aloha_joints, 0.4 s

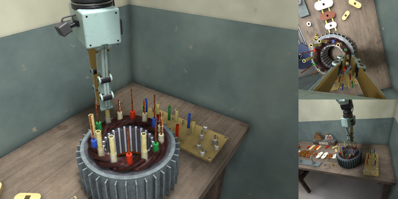R joints 3 46 83 0 51 -68, 922 -56 210, 0 0 -100, 91 -42 0, 21. Torso joints 166. Camera 467 335 565, 52 -67 -52, -79 -61 -1
[0.061, 0.807, 1.448, -0.006, 0.884, -1.195, 0.12, 0.166]

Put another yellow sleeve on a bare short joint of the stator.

[0.067, 0.773, 1.432, -0.003, 0.937, -1.149, 0.12, 0.166]
